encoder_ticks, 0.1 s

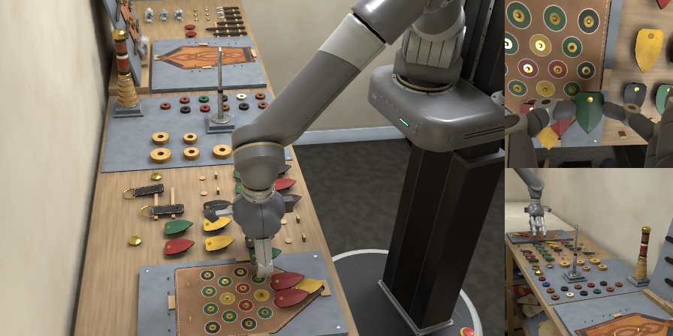R joints -49 49 -33 101 19 53 88, 551 206 57, -6 -7 -100, -21 -97 8, 34, tips 0 -29 158, 30 116 165, 0 28 160, -30 115 164. Torso joints 830. Base. Camera 864 953 861, -30 -75 -59, -93 36 2
1487,2606,1668,3198,2259,2647,3052,34,0,-29,158,30,116,165,0,28,160,-30,115,164,830,0,0,2048

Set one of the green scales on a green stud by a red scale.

1473,2621,1675,3171,2256,2665,3069,30,0,-28,158,30,119,162,0,26,159,-30,115,164,830,0,0,2048
